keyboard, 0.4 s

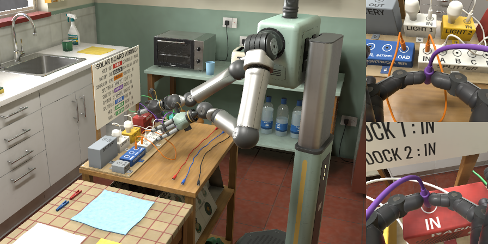R -221 825 2193, -78 39 48, 52 -3 86, 5, tips 0 -13 130, 23 78 145, 0 10 131, -23 78 144. L -88 807 1912, -81 51 30, 36 2 93, 5, tips 0 14 129, 23 -78 145, 0 -9 131, -23 -78 145. Base. Camera 947, 0 37 93, 100 -1 0

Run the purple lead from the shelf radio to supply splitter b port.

R> a1 r4 k1 j1 x5 L> x5
